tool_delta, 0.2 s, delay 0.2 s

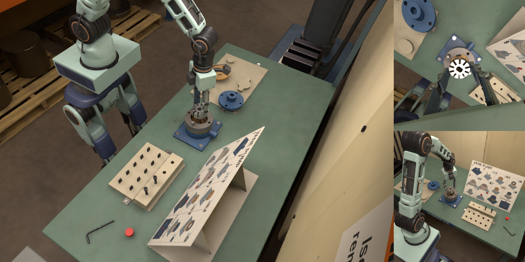R 47 780 744, 1 100 0, 37 0 -93, 59. Base. Camera 924, 3 78 62, 100 -4 0

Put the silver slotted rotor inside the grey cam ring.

R500498518500500500487 B500500500
